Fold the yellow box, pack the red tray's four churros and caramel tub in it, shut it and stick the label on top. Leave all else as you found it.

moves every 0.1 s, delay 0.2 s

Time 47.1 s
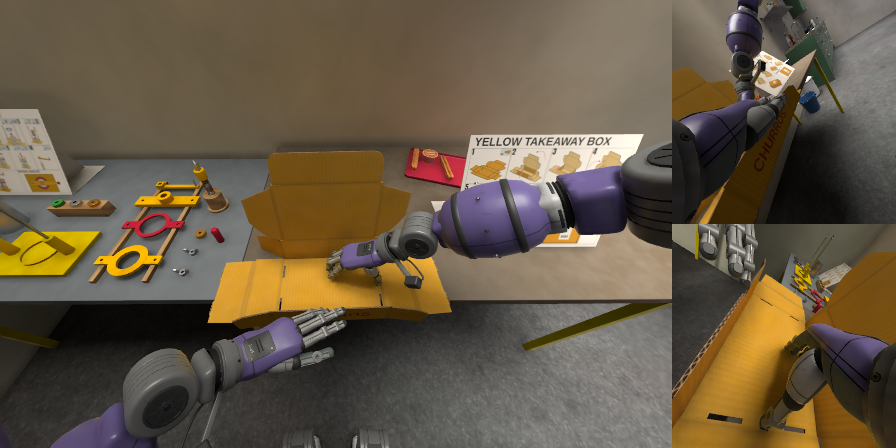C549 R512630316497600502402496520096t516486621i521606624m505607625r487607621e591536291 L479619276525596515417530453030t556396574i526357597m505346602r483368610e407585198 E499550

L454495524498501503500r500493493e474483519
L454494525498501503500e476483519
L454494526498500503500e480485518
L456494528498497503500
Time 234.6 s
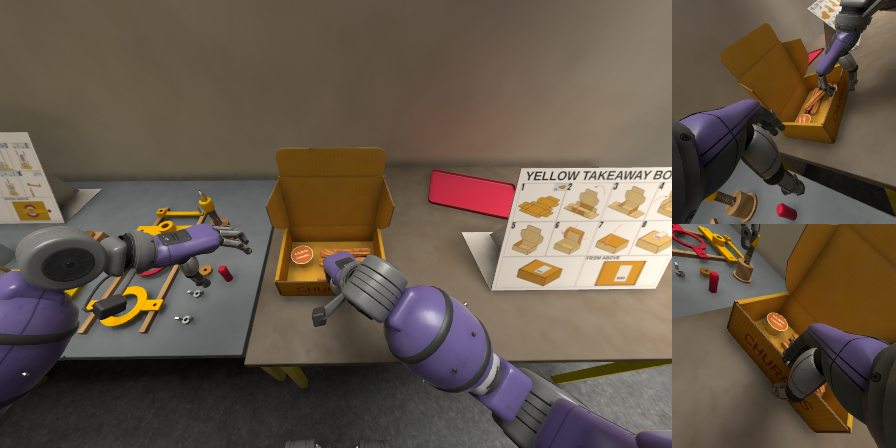C548 R501619308500600500466500594027t515526624i521567626m504568625r488569621e570599250 L444600313514598514431520431085t515503624i521403625m504403626r488403622e392579225 E499548

R501482502t500494500i500506500m500506500r500505500
R502466503500499500500t500489500i500511500m500511500r500511500e496493520
R507467503501493500500t500484500i500516500m500516500r500513500
R514480502501487501500i500513500r500512500
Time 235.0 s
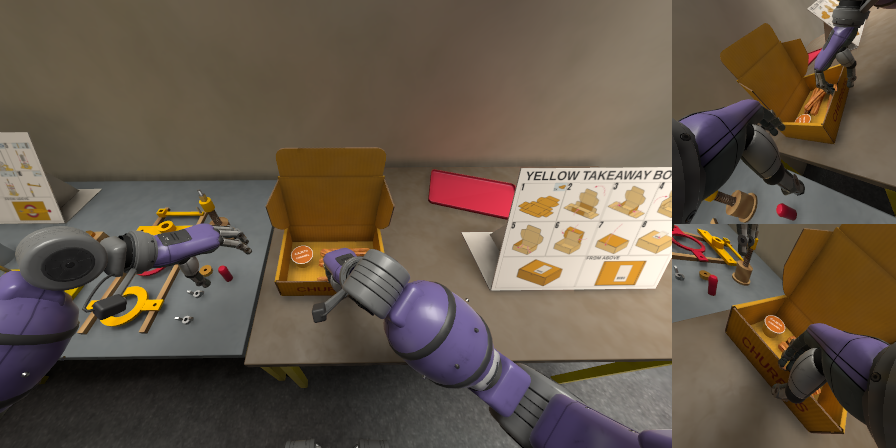C548 R502612309500600500466500594037t515521624i521573626m504573625r488574622e570598254 L444600313514598514431520431085t515503624i521403625m504403626r488403622e392579225 E499548

R520490501502483502500
R520496501502483502500
R521498501502482502500
R520498501502482503500
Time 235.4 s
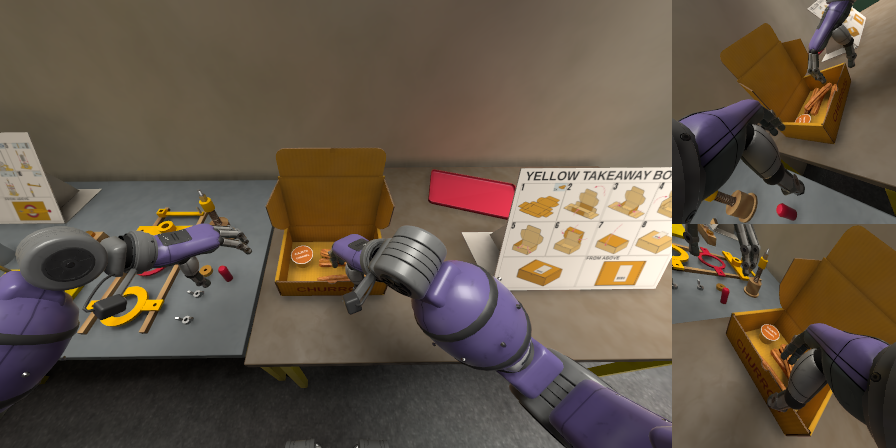C548 R509607309498600502445497584061t515509624i522585626m504585625r488585622e581593255 L444600313514598514431520431085t515503624i521403625m504403626r488403622e392579225 E499548

R520498501502483503500
R521499501502483502500
R521499501502482502500
R520499501501482502500
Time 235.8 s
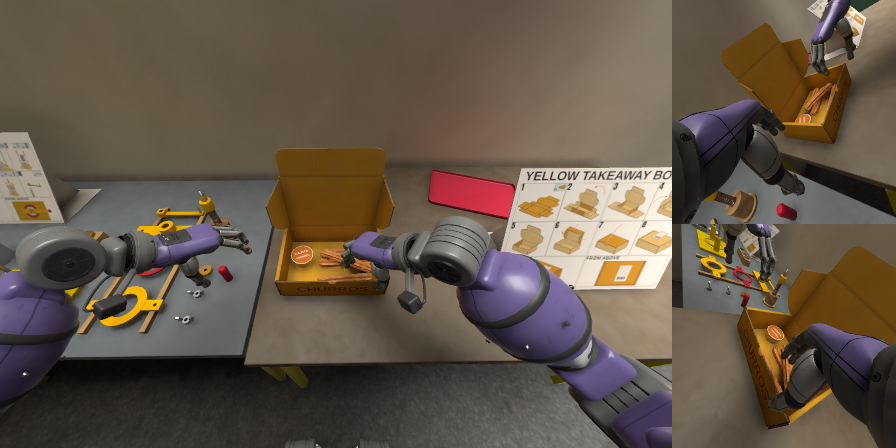C548 R518606310493600504425492566061t515509624i522586626m504585625r488585622e596585251 L444600313515598514431520431085t515503624i521403625m504403626r488403622e392579225 E499548

R520498501501483502500
R520499502502483502500
R520501504501483502500
R520502508501482502500
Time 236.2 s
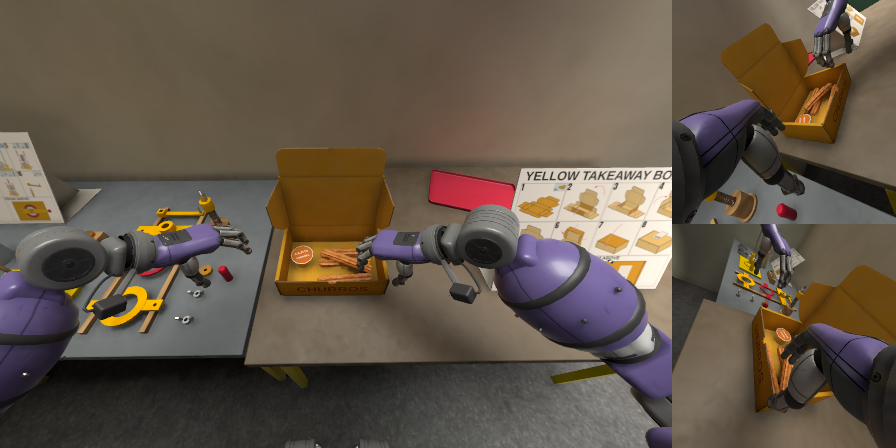C548 R526605310489599505411488544061t515509624i522586626m504585625r488585622e605576249 L444600313514598514431520431085t515503624i521403625m504403626r488403622e392579225 E499548

R519503512501482502500
R518505515500482502500
R517506516500482502500
R517507516501483502500
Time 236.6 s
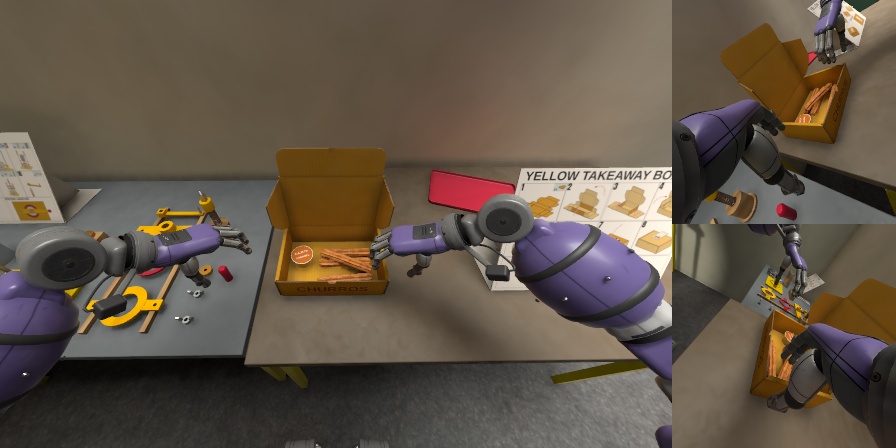C548 R535606315485599502403485519061t515509624i522586626m504585625r488585622e607573252 L444600313514598514431520431085t515503624i521403625m504403626r488403622e392579225 E499548

R512512511501488501500
R506517505500494500500
R502518501
R502514500
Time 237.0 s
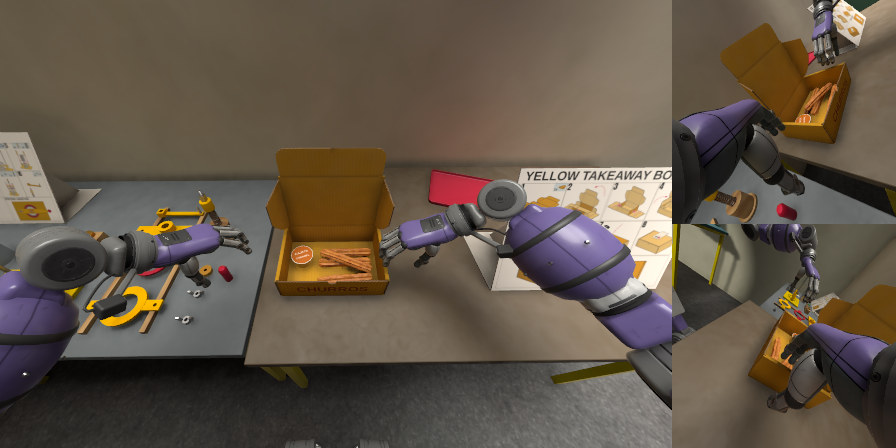C548 R540611319483598500402483501061t515509624i522586626m504585625r488585622e603574257 L444600313514598514431520431085t515503624i521403625m504403626r488403622e392579225 E499548

R503510500500500499500
hold
Ri499499500m499499502
hold
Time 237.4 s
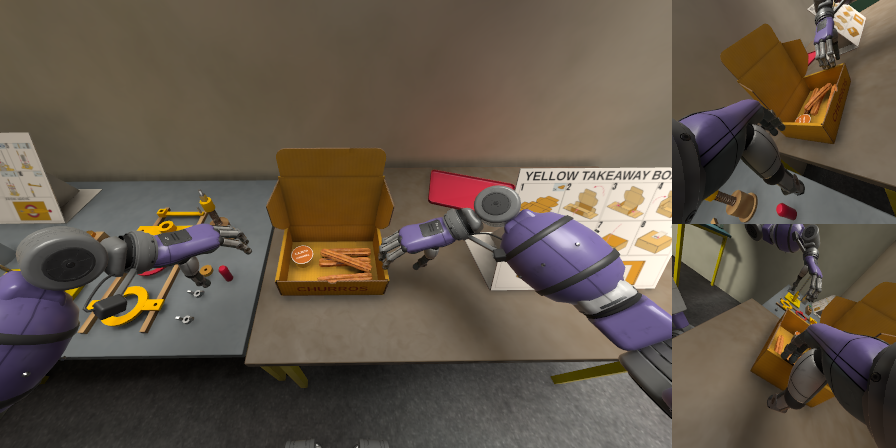C548 R540613320481598501402481500063t515509624i522586626m505587624r488585622e603575257 L444600313514598514431520431085t515503624i521403625m504403626r488403622e392579226 E499548

Ri499498500m499498503 L500500501500499499500
L500501504497495497500
L500503507493491494500
Rm499498503 L500504508491489492500
L500504508491488492500
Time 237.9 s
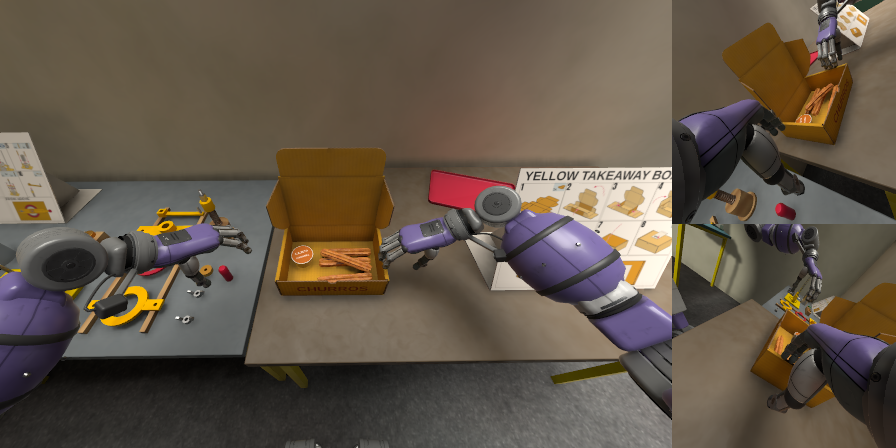C548 R540613320480598501402480500062t515509624i521586626m504586624r488585622e603575257 L444601314517598512435520427085t515503624i521403625m504403626r488403622e393580227 E499548

L500504509491488492500e509509506
Rm499497502 L502504512492488493500
Ri501500500 L506505519494487495500
L510505527497487497500
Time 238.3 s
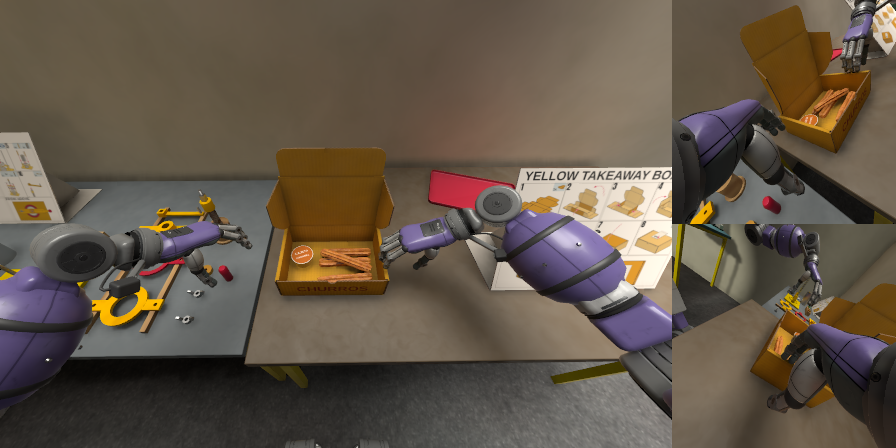C548 R540613320480598501402480500062t515509624i520585626m504586625r488585622e603575257 L444602317527596503451516414085t515503624i521403625m504403626r488403622e397584230 E499548

Rm498497502 L513504533499488500500
L515504533501489502500
L518504521502492503500
Rm499496502 L520504508502496505500
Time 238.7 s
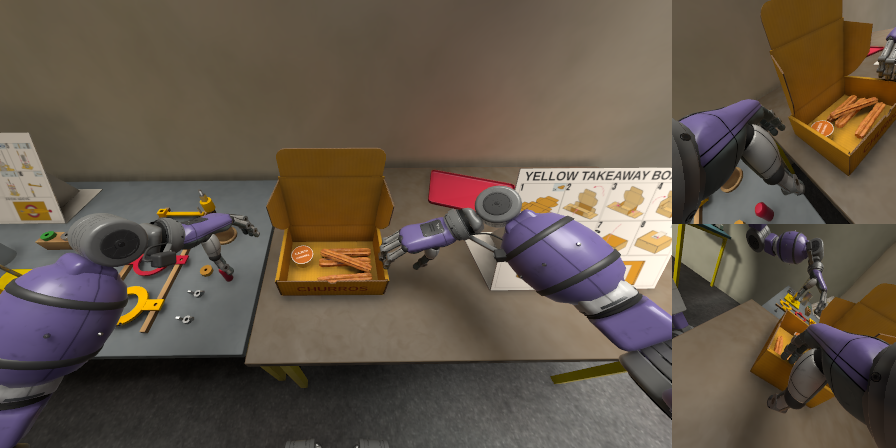C548 R540613320480598501402480500062t515509624i521585626m504586625r488585622e603575257 L448604326530595503467513407085t515503624i521403625m504403626r488403622e402587237 E499548

L520503502501497505500
L520503501501498505500
L520505501502498505500
L518508501502497506500
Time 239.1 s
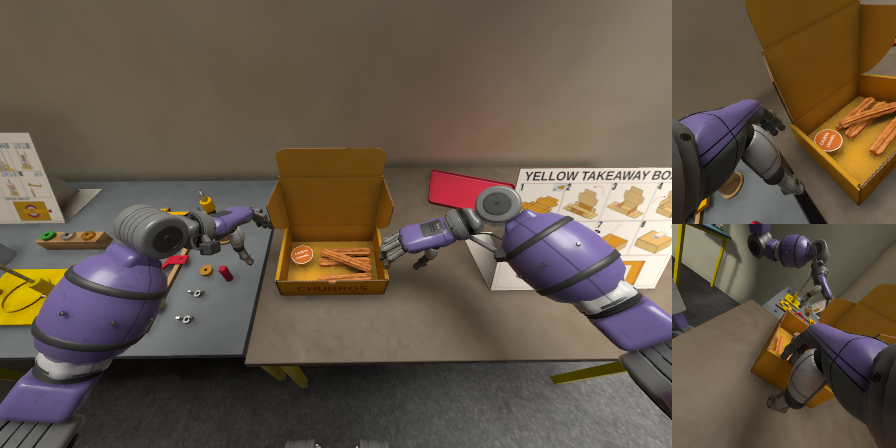C548 R540613320480598501402480500062t515509624i521585626m504586625r488585622e603575257 L457606332523597508474514404085t515503624i521403625m504403626r488403622e410592244 E499548

L514513501502495508500
L509517501501493510500
Rm499496502 L505516501501493507500
L504513500500493502500
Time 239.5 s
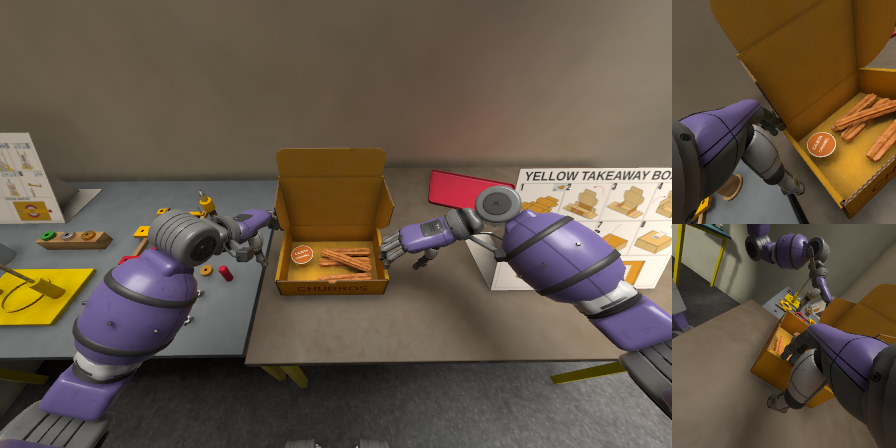C548 R540613320480598501402480500062t515509624i521585626m504586625r488585622e603575257 L464610332512599512479514403085t515503624i521403625m504403626r488403622e417595245 E499548

L503511499500493500500
L503510500500494500500
Rm500496501 L501509500499497501500i500502500
hold
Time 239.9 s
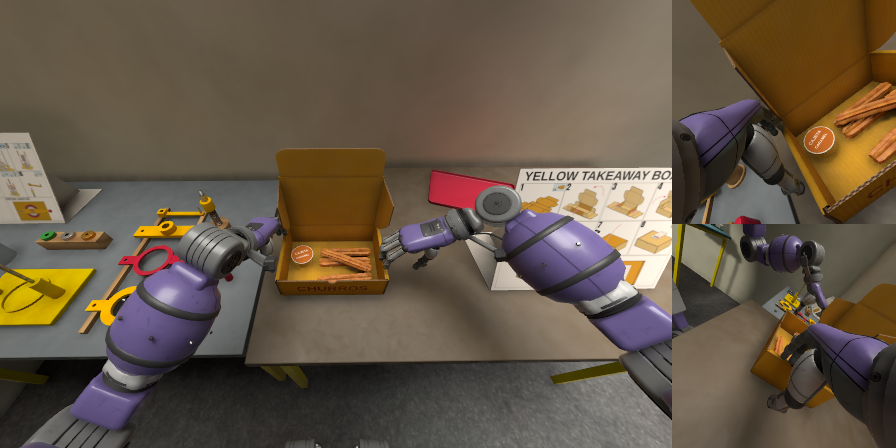C548 R540613320480598501402480500062t515509624i521585626m503586626r488585622e603575257 L465614332507599515489515402086t515503624i521401625m504403626r488403622e421598242 E499548

Li500505501
Rm500495501 L500507501i500506502
Li500507502
Li500507502
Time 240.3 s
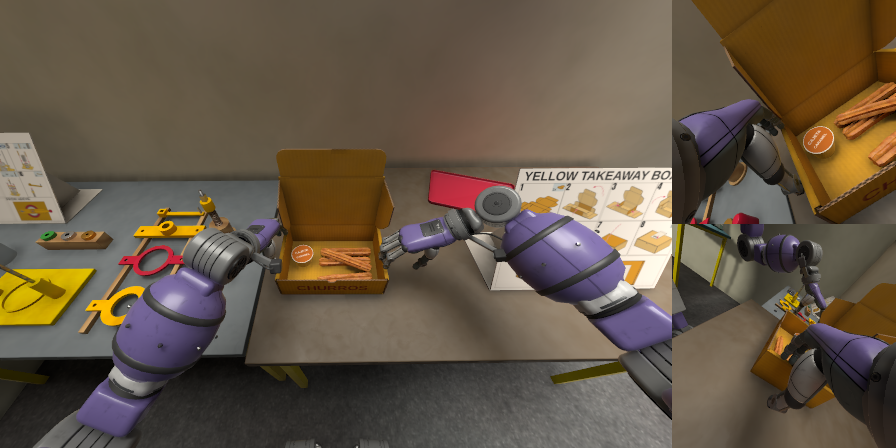C548 R540613320480598501402480500062t515509624i521585626m504586625r488585622e603575257 L465615332507598516491517402087t515503624i521399624m504403626r488403622e422599242 E499548

Li500508502
Li500508502
Rm501495501 Li500509502
Rt500499500i500501500r500501500
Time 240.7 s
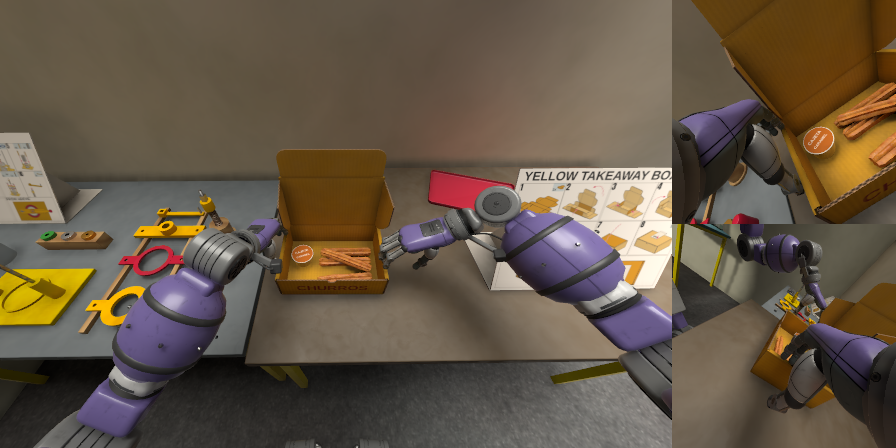C548 R540613320480598501402480500061t515509624i521585626m504586625r488585622e603575257 L465615332507598516491517402086t515503624i521400625m504403626r488403622e422599242 E499548

R501497499t500494500i500506500m501502502r500506500 Li500510501
R501478499t500488500i500512500m500509502r500512500
R504470500498505499500t501485500i500516500m500518500r500512500 Li500510501
R509479499496512501500t501485498m500518498r500515500
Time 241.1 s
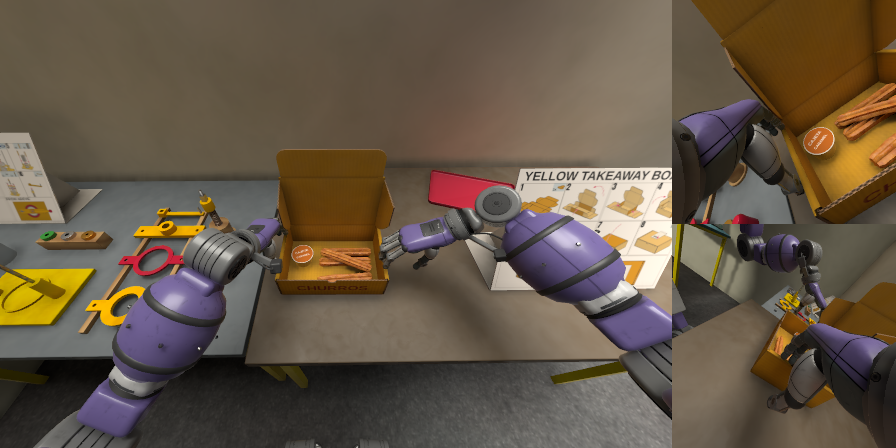C548 R540611319481598500402481500067t514506624i521588626m504586627r488589622e604574257 L465614332507598517491517402086t515503624i521401625m504403626r488403622e421599241 E499548

R513491497494517502500i500508498r500511500 Li500510502
R513496497494518502500t500495499
R514498497495518503500 Li500511502
R514499498495518503500
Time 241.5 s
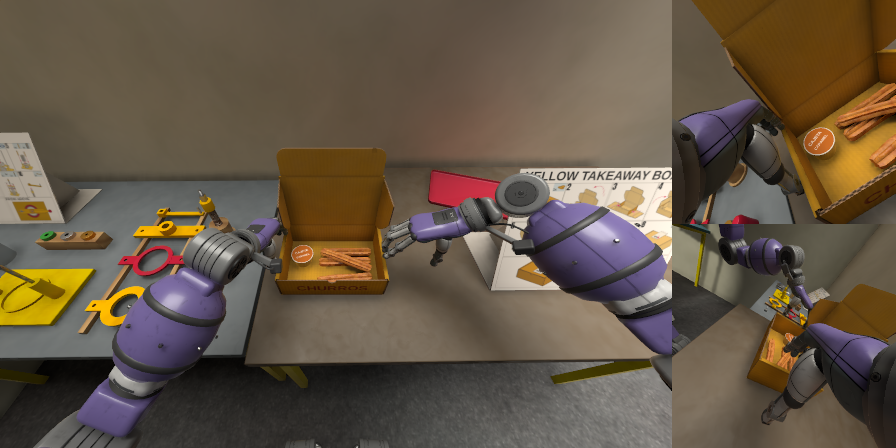C548 R544603318480598498404481520096t515489623i521602626m504605625r488606622e609570251 L465614332507598517491517402086t515503624i521402625m504403626r488403622e421599241 E499548

R513498498494518503500 Li500511501
R513498499494518503500 Li500512501
R512496505494517505500
R510493514494515507500
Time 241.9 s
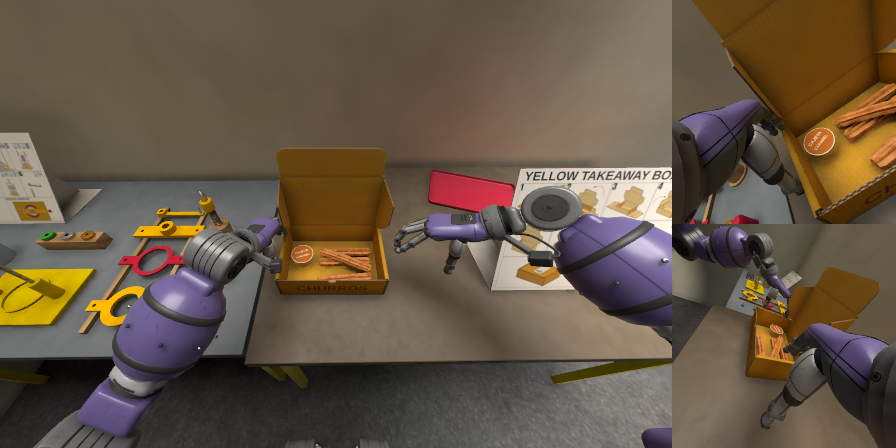C548 R550602317474597496414479547096t515488623i521601626m504606625r488607622e615566243 L465614332507598517491517402086t515503624i521402625m504403626r488403622e421599241 E499548

R507488528493513510500
R502483542493509514500 Li499513502
R499481549493507516500
R498481551494507516500
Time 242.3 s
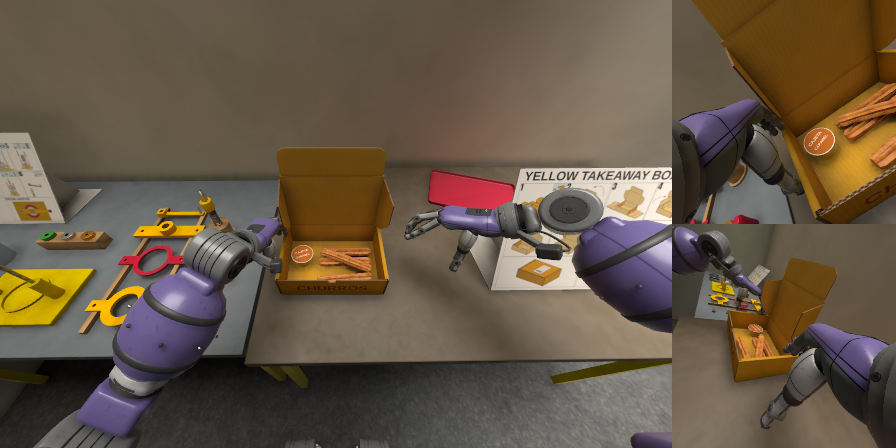C548 R553598326461592494429475566096t515488623i521601626m504606625r488607622e612568248 L465614332507598517491517402086t515503624i521402625m504403626r488403622e421599242 E499548

R493481544495506513500 Li500513502
R485483531497504509500
R477485519498503505500 Li500513502
R472487510
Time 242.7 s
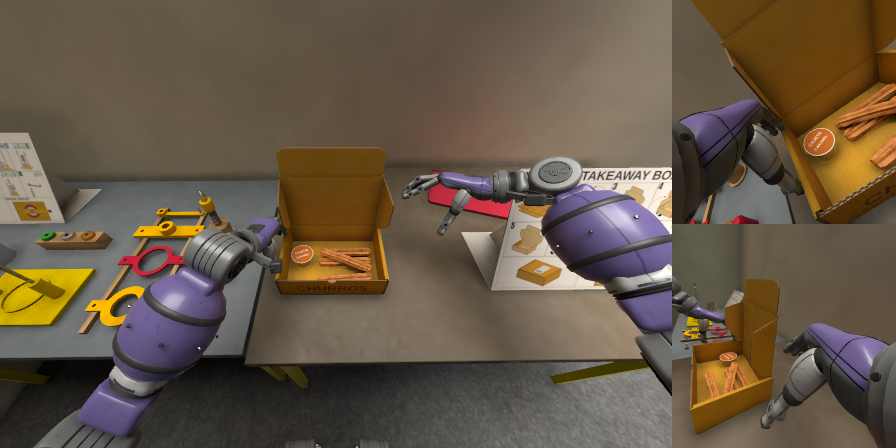C548 R551589345441580490442466574096t515488623i521601626m504606625r488607622e602571263 L465614332507598517491517402085t515503624i521403625m504403626r488403622e421599241 E499548

R469487505e495498510
R468487504 Li500514502
R472491499
R477497494501499500500
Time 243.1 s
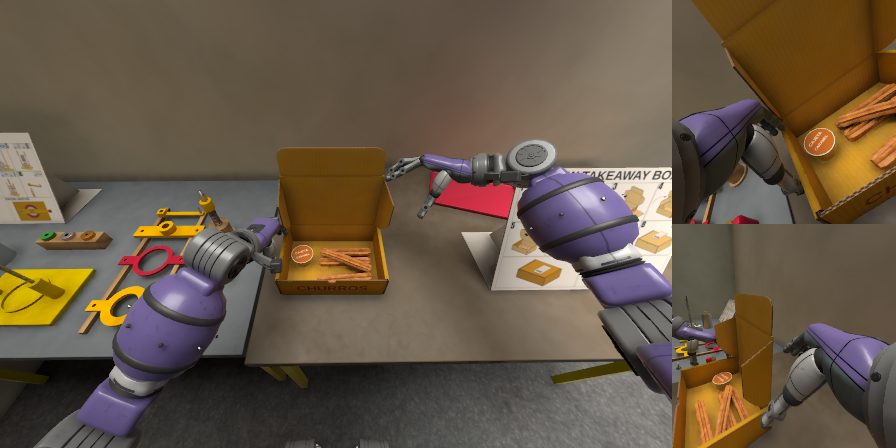C548 R538582349439579490444466575096t515488623i521601626m504606625r488607622e599571268 L465614332507598517491518402085t515503624i521403625m504403626r488403622e421599242 E499548

R480501492
R481502494501499500500
R480502498502499500500
R479501502i500505498 Li500514501
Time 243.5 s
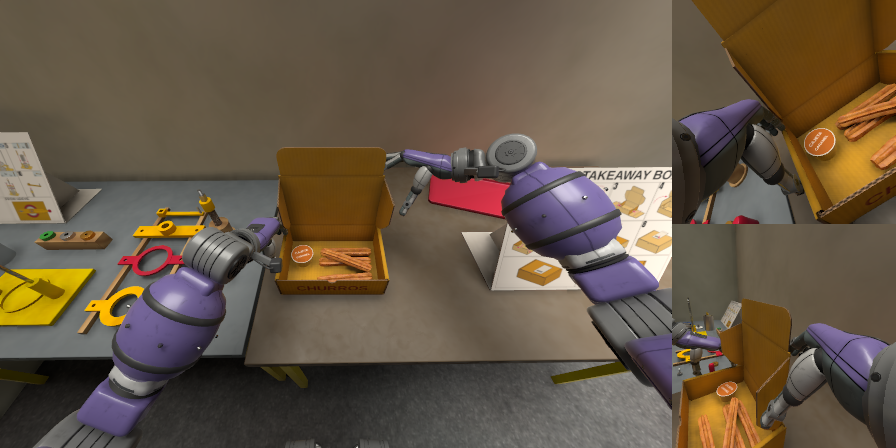C548 R528581347439579491443465575096t515488623i521601626m504606625r488607622e597572269 L465614332507598517491518402085t515503624i521403626m504403626r488403622e421598242 E499548

R483503500503498499500i500506498 L499508499
R490505494507496497500i500507497 L499508501
R494508488509494496500i500507497 L499509502495501499500i500513501
R495510487509494496500 L499509501495501497500
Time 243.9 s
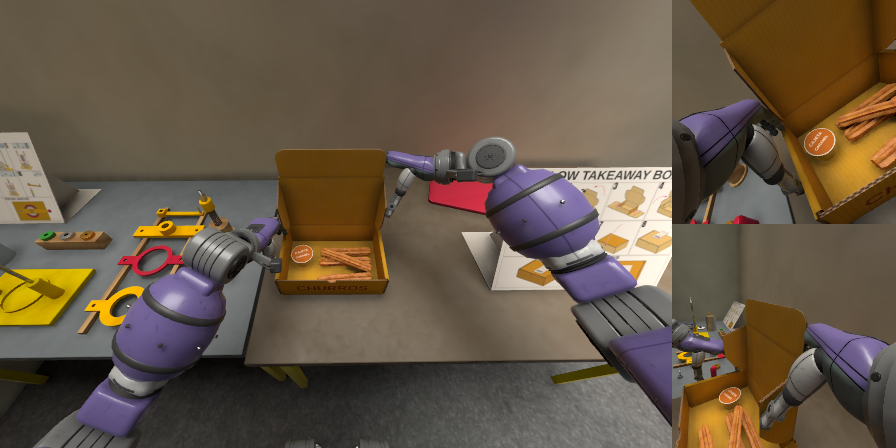C548 R521581347440580493441462571096t515487623i521603625m504606625r488607622e595574270 L465614333507598517491518402084t515503624i521404626m504403626r488403622e421598242 E499548

R494512487509493496500i500504499 L498510500495502493500i501510501
R494514487508493496500i500502499 L498511499495503490500t501500500
R494516486509493496500 L498511499494503488500i502509501
R494517486510493495500i500499500 L499511499494503487500t502500500i503508501
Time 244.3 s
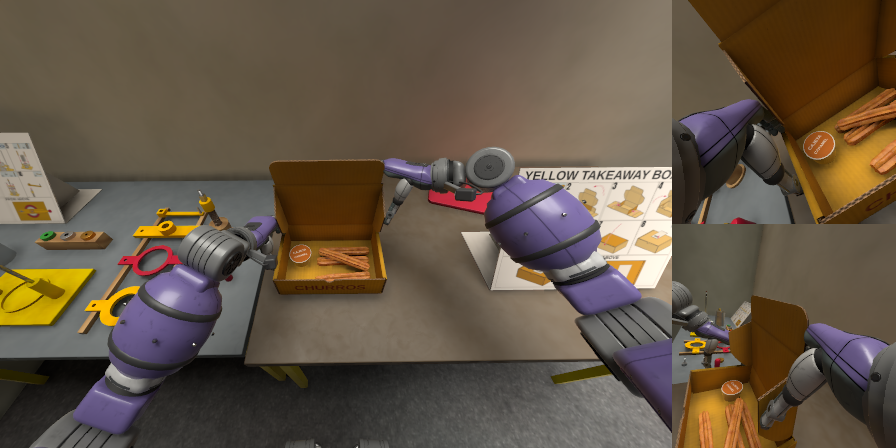C548 R520584342444583499434455560096t515487623i521607624m504606625r488607622e596576266 L464614334514598516491518402084t514503624i519406625m504403626r488403622e419598241 E499548

R493520485509493493500 L500511499495503489500t503500500
R496516486509493493500 L501511498495502495500i503508501
R498512490507494495500 Lt503501500i502507501
R499507496503497497500
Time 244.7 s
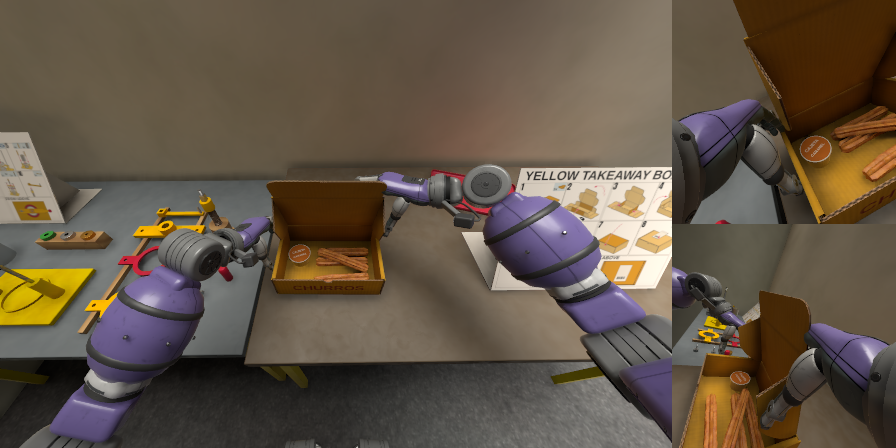C548 R518590336448586506426452547096t515488623i521606624m504606625r488607622e597578261 L464614334530594515491518402083t514503624i521406625m504403626r488403622e417597238 E499548

Li500507501
hold
Ri500499501 Lt503501500i499506501
Lt503502500
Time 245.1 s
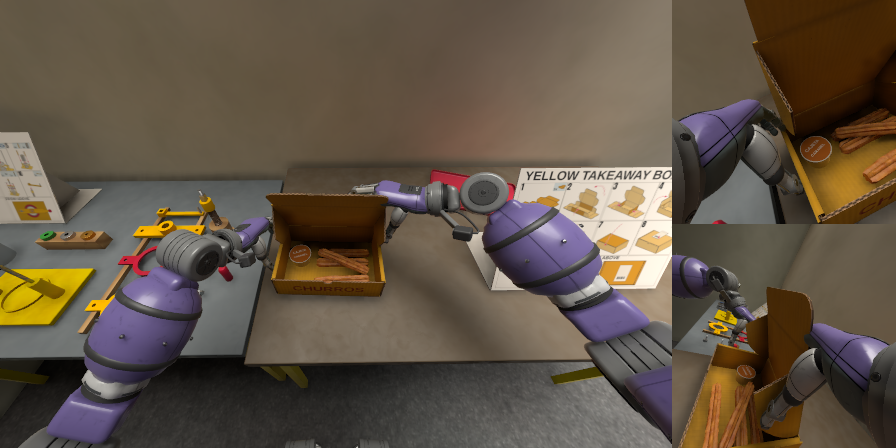C548 R518591334451587508423452542096t515487623i521606624m504606625r488607622e597579261 L464614333531594514491518402084t514503624i522405625m504403626r488403622e417597238 E499548

Lt504502500
R498505497502499497500 L501509499i499505501
R495510490505497491500 L498509500496503501500
R495513485506496487500i501498500 L497509500i499505502
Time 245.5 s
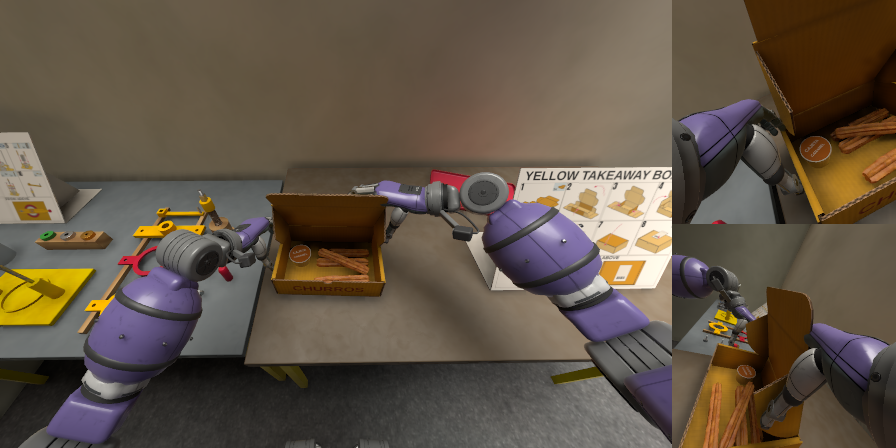C548 R518592334451587508422453542096t515488623i521606624m504606625r488607622e597579260 L464614333531594514491518402084t514502624i522405625m504403626r488403622e417597238 E499548

R499514485504495487500 L497509500495502500500t503502500i498504501
R504515488501496488500 L498509500
R508516489499497489500 L498509500
R510517490498499490500i500494502 L498510500496500501500t501502500i497504501
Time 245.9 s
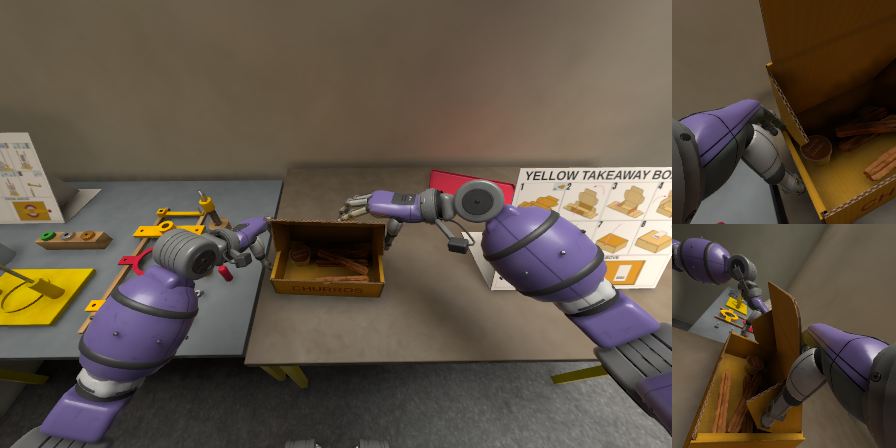C548 R517595329463592512415461535096t515488623i521607623m504606625r488607622e599577260 L463614333531594513488517402084t516503625i523404626m504403626r488403622e415596239 E499548

R507519492497500492500i500490503 Lt499501500i496505501
R504520494497500494500i499487504 Lt498497500i497504500
R502519496498500495500i499485505 Lt498491501i497507501m500502500
R502516497499500495500i498485504 Lt499484501i497510501m500504499
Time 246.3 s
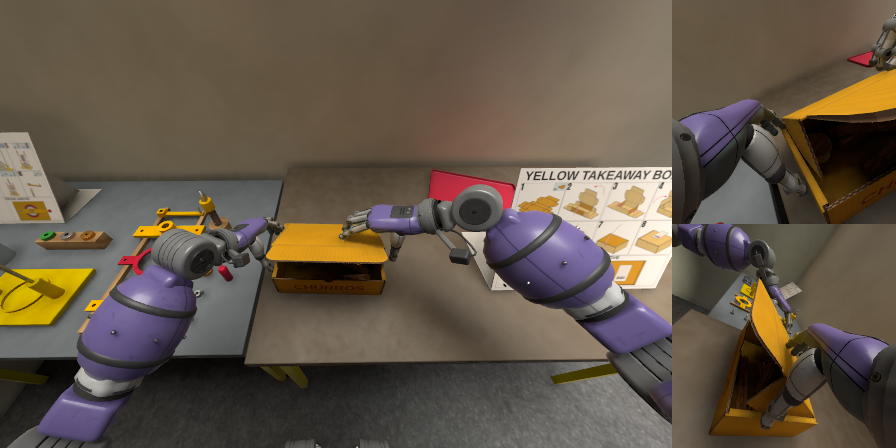C548 R520603324475596509409474533096t515488623i522609622m504606625r488607622e601576258 L463615333532594513487517402088t517505625i524401626m504403626r488403622e415596238 E499548

R502510499i499485504 Lt499502500i497504501m500500499
hold
Lt499509499i496505501
Ri499492501 Li495506501
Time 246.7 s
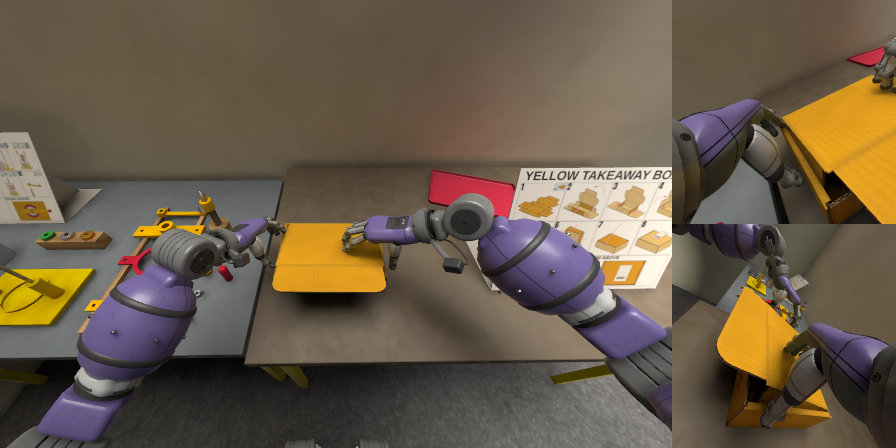C548 R520607322479597508408478533096t515488623i521600626m504606625r488607622e600577258 L463615333532594512487517402080t515497626i524400625m504405625r488403622e415596238 E499548

Ri499493501 Li495508501
Li494509501
Ri500493502
Li494510501
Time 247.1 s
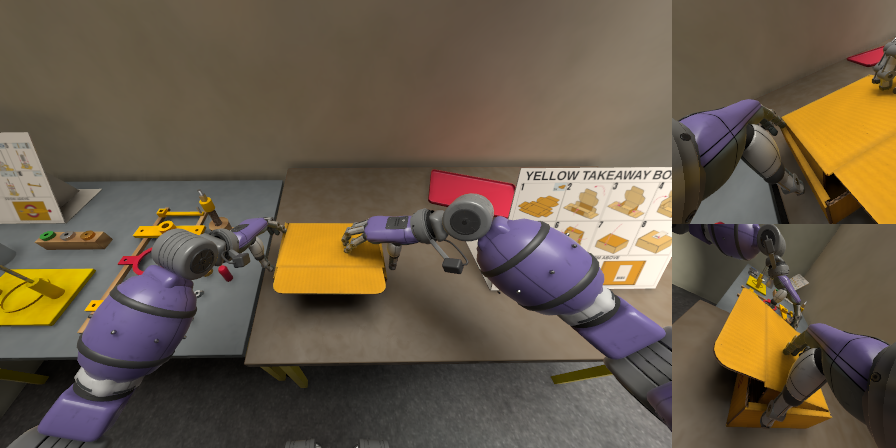C548 R520607322479597508408478533096t515488623i520597626m504606625r488607622e600577258 L463615333532594512487517402087t515503625i524399625m504404625r488403622e415596238 E499548

Ri500494501 Li494511502
R502502500i500495500 Li494512502
Ri500497500 Li494512502
Li494513502
